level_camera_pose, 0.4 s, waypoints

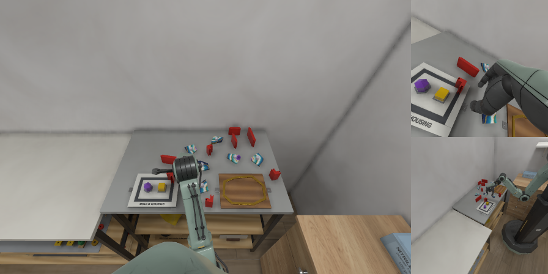R -110 670 433, -16 99 0, 5 1 100, 27, tips 19 24 149, 20 88 150, 8 52 89, -14 48 80. Base. Head 56 45. Camera 778, 0 71 71, 100 0 0
R472668358484599500505501600027t500500500i500500500m500500500r500500500 B500500500 E500500

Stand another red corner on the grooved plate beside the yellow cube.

R507672337500600500516500599027i500499500
